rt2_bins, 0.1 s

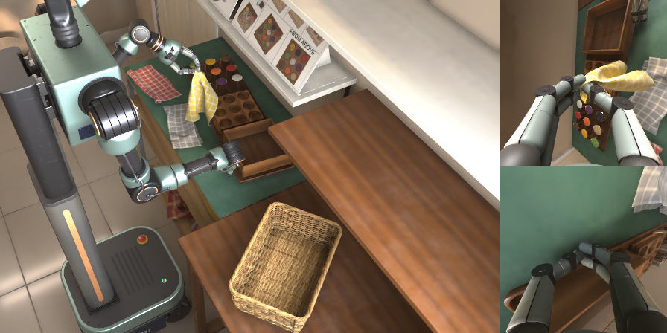R 466 -80 18, 17 53 -83, 11 82 56, 0, tips 0 -6 144, 12 2 146, -12 3 145. L 474 153 288, 65 -38 -66, -71 0 -70, 0, tips 0 6 146, 12 -5 147, -12 -5 147. Base. Camera -135 -1211 1484, 35 55 -76, 86 -50 3

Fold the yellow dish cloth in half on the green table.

0 128 128 128 128 128 128 255 128 128 128 128 128 128 128 128 128 128 128 128 128 128 128 255 128 128 128 128 128 128 128 128 128 128 128 128
